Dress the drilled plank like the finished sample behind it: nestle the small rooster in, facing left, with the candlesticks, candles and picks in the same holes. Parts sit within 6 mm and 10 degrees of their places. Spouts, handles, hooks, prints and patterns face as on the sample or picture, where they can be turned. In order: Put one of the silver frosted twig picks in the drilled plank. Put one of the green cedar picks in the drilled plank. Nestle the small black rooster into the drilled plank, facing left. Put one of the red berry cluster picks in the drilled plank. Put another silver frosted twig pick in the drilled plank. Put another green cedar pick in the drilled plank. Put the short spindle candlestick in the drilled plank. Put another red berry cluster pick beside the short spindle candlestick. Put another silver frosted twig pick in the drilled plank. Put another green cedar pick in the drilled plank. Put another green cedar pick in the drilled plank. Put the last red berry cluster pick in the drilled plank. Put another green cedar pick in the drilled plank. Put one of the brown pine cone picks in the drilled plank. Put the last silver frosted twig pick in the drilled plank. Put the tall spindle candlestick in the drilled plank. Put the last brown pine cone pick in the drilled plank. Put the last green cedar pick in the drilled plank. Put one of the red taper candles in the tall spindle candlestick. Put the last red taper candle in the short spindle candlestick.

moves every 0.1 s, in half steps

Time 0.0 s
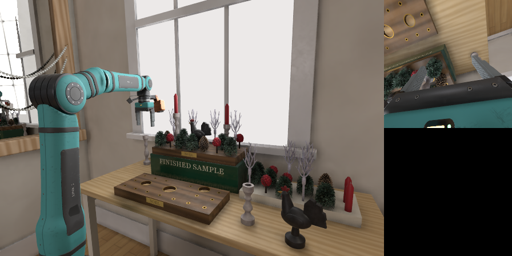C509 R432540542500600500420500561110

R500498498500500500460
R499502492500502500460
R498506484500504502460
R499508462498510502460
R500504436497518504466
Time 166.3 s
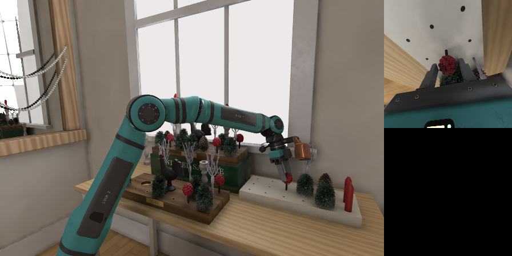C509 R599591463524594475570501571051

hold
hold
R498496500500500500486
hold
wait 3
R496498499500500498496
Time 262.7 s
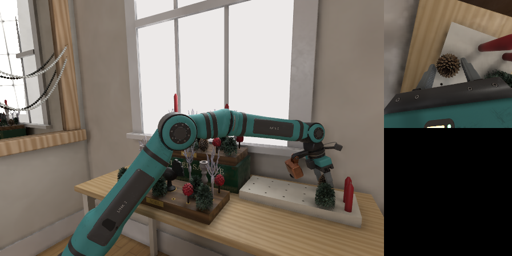C509 R637595459534594500500500400061

hold
R498496500
hold
R498496500500500500485
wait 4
R498496500500500500495
hold
hold
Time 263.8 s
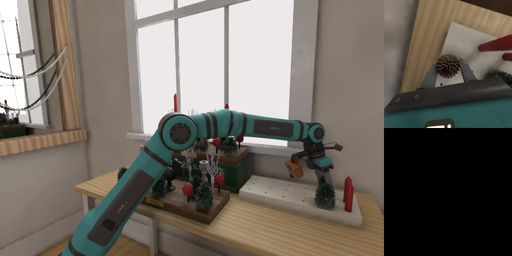C509 R637595459534594500500500400050

R498486500
R496474499
R496458499
R496448499
R494436499
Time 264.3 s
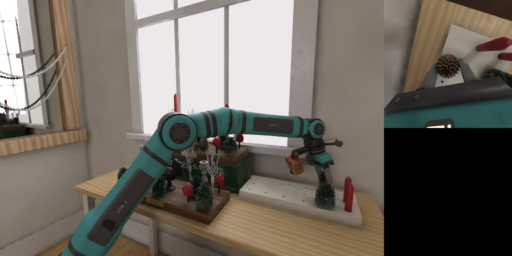C509 R637590459534594500500500400050

R486428502
R461416507
R434410514
R409408518500498498500
R395414519
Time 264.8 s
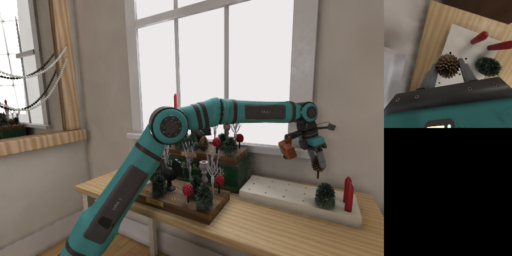C509 R628573461534594500501500400050

R387422519500496500500
R381428519
R377432516
R375436514502498500500
R373440512502496500500
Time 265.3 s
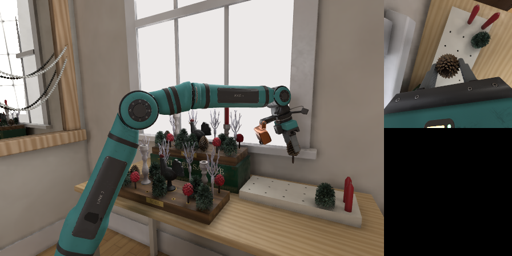C509 R602557465535594501503500400050

R372444507
R370448505500496502500
R368452505
R367456501500496502500
R365458498
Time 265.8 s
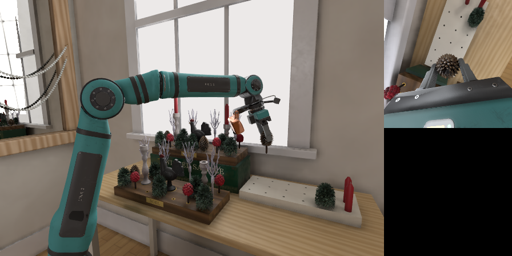C509 R574547466534594502505500400050

R364462494500496500500
R364466492
R364470490500496500500
R365474486
R363482482500496502500
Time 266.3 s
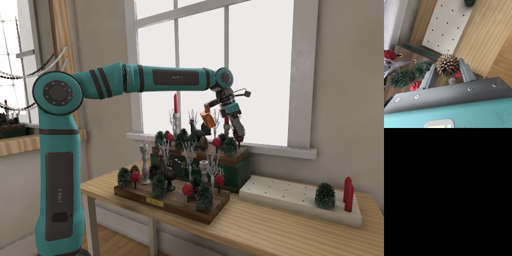C509 R544540464535594503508500400050

R364488478
R362494474500496502500
R364502472
R365512470500496500500
R369524469
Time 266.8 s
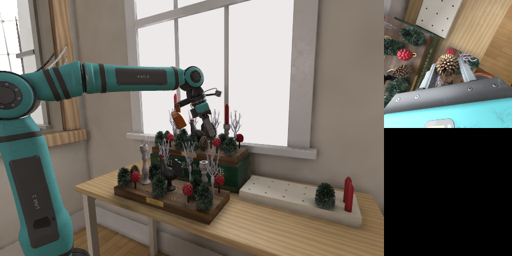C509 R514540458534594504510500401050

R373538465500496500500
R380550464
R390568465500498502500
R399584467500498502500
R417600471
